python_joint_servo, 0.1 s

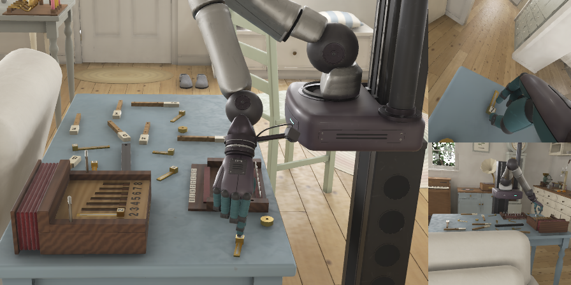R joints 9 63 53 131 27 -23 -92, 282 299 819, 1 3 -100, 19 98 3, 11, tips 15 29 124, 15 65 126, 6 44 74, -10 40 66, -21 39 60. Torso joints 695. Base. Camera 397 1419 1431, -5 -93 -36, -100 4 2
arm.servo_j([0.165, 1.092, 0.918, 2.288, 0.463, -0.401, -1.608])
arm.gripper.move(0.011)
arm.move_thumb(0.015, 0.029, 0.124)
arm.move_index(0.015, 0.065, 0.126)
arm.move_middle(0.006, 0.044, 0.074)
arm.move_ring(-0.010, 0.040, 0.066)
arm.move_little(-0.021, 0.039, 0.060)
torso.move(0.695)
base.move(0.000, 0.000, 0.000)

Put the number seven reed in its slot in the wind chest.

arm.servo_j([0.170, 1.152, 0.899, 2.268, 0.420, -0.415, -1.615])
arm.gripper.move(0.010)
arm.move_thumb(0.016, 0.028, 0.125)
arm.move_index(0.015, 0.064, 0.126)
